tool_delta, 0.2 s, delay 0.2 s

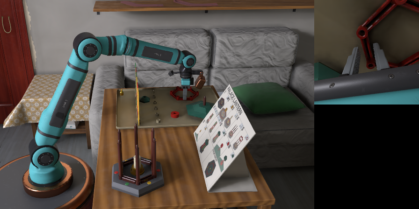R 162 902 1844, 0 100 0, 3 0 100, 29. Base. Camera 931, 0 46 89, 100 0 0

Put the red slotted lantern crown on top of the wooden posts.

R500500509500500500500
